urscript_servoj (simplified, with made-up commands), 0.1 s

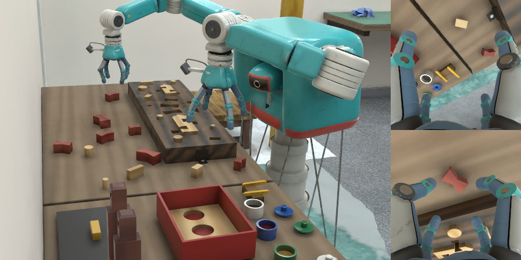R joints 102 84 -103 92 -72 77 5, 485 -459 87, -2 -1 -100, -95 -31 2, 76, tips 0 -44 123, 45 0 123, 0 45 123, -45 0 123. L joints 84 76 -54 114 -74 101 -31, 418 282 183, 0 0 -100, 0 -100 0, 126, tips 0 73 123, 73 0 123, 0 -73 123, -73 0 123. Torso joints 316. Base. Camera 938 1355 599, -37 -86 -36, -92 39 3
right: servoj([1.7732, 1.4605, -1.7947, 1.5984, -1.2633, 1.3500, 0.0902])
right: rq_move(101)
right: set_thumb([0.000, -0.044, 0.123])
right: set_index([0.045, 0.000, 0.123])
right: set_middle([0.000, 0.045, 0.123])
right: set_ring([-0.045, 0.000, 0.123])
left: servoj([1.4661, 1.3307, -0.9507, 1.9822, -1.2960, 1.7635, -0.5437])
left: rq_move(0)
left: set_thumb([0.000, 0.073, 0.123])
left: set_index([0.073, 0.000, 0.123])
left: set_middle([0.000, -0.073, 0.123])
left: set_ring([-0.073, 0.000, 0.123])
set_torso([0.316])
set_base([0.000, 0.000, 0.0000])

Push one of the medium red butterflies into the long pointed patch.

right: servoj([1.7520, 1.4385, -1.7880, 1.5558, -1.2680, 1.3361, -0.0063])
left: servoj([1.4658, 1.3302, -0.9512, 1.9814, -1.2960, 1.7636, -0.5444])
set_base([0.000, 0.000, -0.0001])
